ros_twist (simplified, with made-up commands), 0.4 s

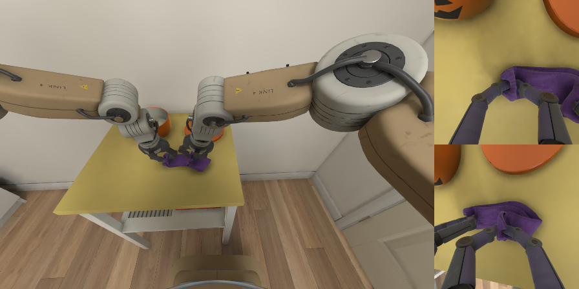R 465 87 50, 28 27 -92, -7 -95 -30, 0, tips 0 -17 145, 0 -1 144. L 481 205 16, 26 -1 -96, 12 -99 4, 1, tips 0 19 145, 0 1 145. Base. Head 0 46. Camera 117 1 479, 69 0 -72, 0 -100 0

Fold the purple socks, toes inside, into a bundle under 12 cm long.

right_twist: {linear: {x: 0.016, y: 0.027, z: -0.030}, angular: {x: 0.07, y: -0.03, z: 0.17}}
right_gripper: {position: 0.000}
right_thumb: {thumb_x: 0.000, thumb_y: 0.000, thumb_z: 0.000}
right_index: {index_x: 0.000, index_y: 0.000, index_z: 0.000}
left_twist: {linear: {x: 0.000, y: 0.000, z: 0.000}, angular: {x: 0.00, y: 0.00, z: 0.00}}
left_gripper: {position: 0.000}
left_thumb: {thumb_x: 0.000, thumb_y: 0.000, thumb_z: 0.000}
left_index: {index_x: 0.000, index_y: 0.000, index_z: 0.000}
cmd_vel: {linear: {x: 0.000, y: 0.000}, angular: {z: 0.000}}
head: {pan: 0.00, tilt: 0.00}
